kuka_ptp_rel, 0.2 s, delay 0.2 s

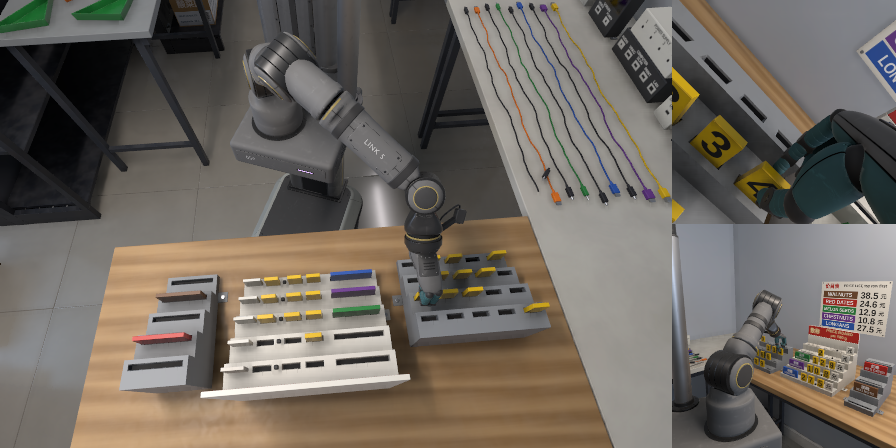R joints -33 45 35 77 -74 45 78, 443 463 933, 10 4 -99, 92 36 11, 8, tips 13 25 104, 13 54 105, 6 36 62. Torso joints 524. Base. Camera 683 362 1625, -43 -14 -89, -29 96 -1

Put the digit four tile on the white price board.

GRIP(0.0)
SET_thumb({thumb_x 0.1, thumb_y 1.5, thumb_z 0.0})
SET_index({index_x 0.5, index_y -2.6, index_z 0.1})
